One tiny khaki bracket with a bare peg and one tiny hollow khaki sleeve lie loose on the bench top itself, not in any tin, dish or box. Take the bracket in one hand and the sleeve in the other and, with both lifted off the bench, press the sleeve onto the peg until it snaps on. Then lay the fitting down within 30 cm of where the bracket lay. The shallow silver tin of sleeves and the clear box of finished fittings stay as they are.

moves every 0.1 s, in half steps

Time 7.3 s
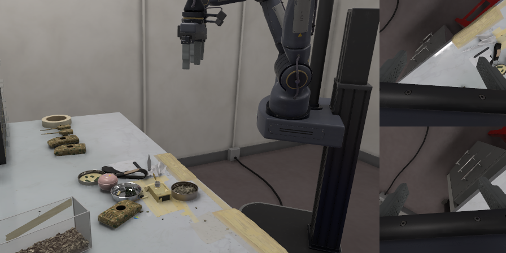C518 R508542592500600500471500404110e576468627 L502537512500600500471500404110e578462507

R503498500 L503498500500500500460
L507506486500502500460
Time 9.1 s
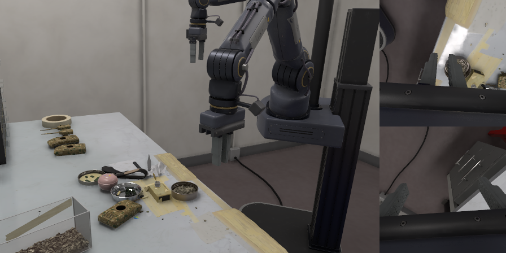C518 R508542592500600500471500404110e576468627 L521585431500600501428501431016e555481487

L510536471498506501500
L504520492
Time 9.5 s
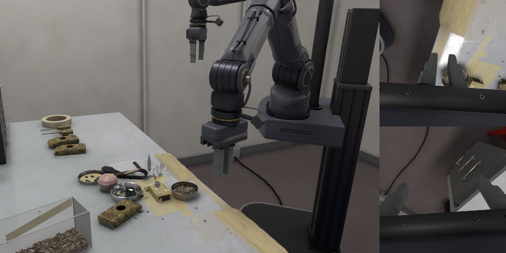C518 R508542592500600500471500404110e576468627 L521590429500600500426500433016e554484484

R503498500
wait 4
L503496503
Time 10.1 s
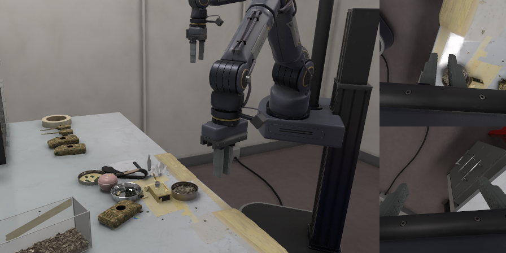C518 R508542592500600500471500404110e576468627 L521590429500600500426500433016e554484484

L503494503
hold
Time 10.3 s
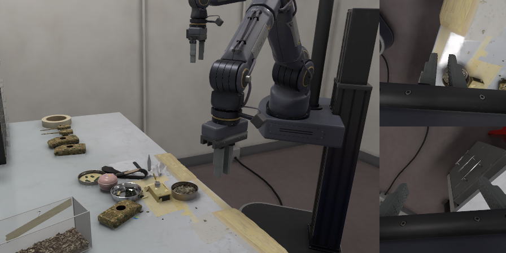C518 R508542592500600500471500404110e576468627 L521589429500600500426500433016e554484484

hold
L502500499
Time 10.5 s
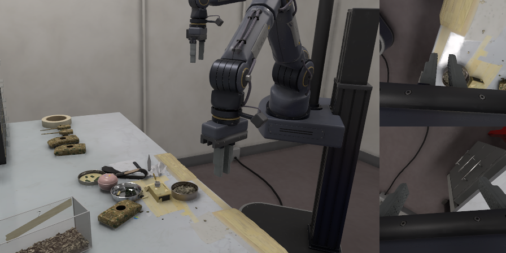C518 R508542592500600500471500404110e576468627 L521589429500600500426500433016e554484484

L491504486
L480510470
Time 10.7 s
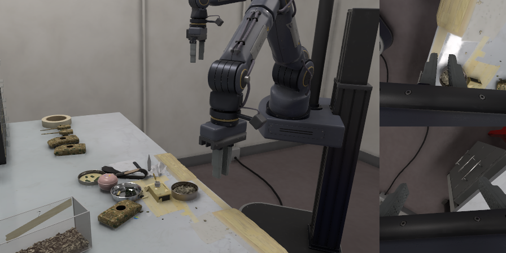C518 R508542592500600500471500404110e576468627 L520590427500600500426500433016e553485483

L468518449
L462522438500498500500
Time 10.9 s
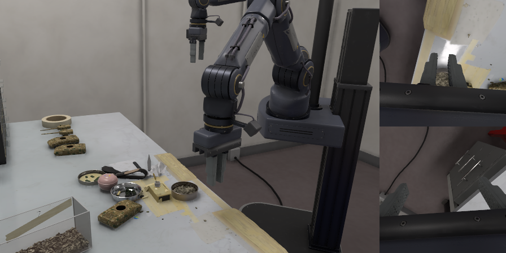C518 R508542592500600500471500404110e576468627 L517591422500600500426500433016e550491480

L463526442
L470526454
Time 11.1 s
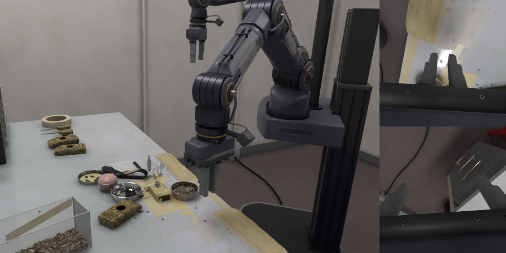C518 R508542592500600500471500404110e576468627 L512595414500600501427500432016e547499475

L483524473
L494522489
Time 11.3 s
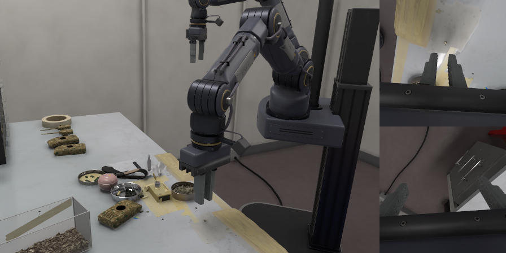C518 R508542592500600500471500404110e577468627 L510598412500600501427500432016e546504473

L502512499
hold
